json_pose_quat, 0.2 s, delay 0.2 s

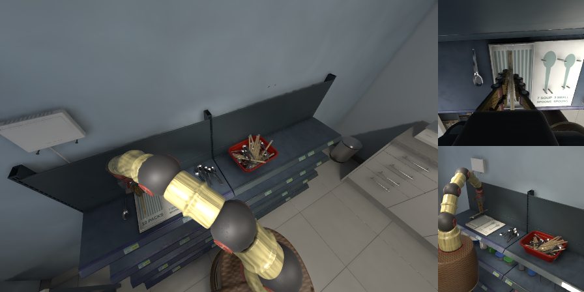R 517 565 117, 0 1 -100, 28 -96 -1, 12. Base. Camera 56 185 956, 65 -14 -75, -20 -98 1
{"arm": {"position": [0.517, 0.565, 0.117], "rotation": [0.003, -0.990, -0.140, 0.000], "gripper": 0.012}, "base": [0.000, 0.000, 0.000]}

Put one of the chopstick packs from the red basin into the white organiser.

{"arm": {"position": [0.502, 0.619, 0.089], "rotation": [0.008, -0.990, -0.140, 0.000], "gripper": 0.000}}
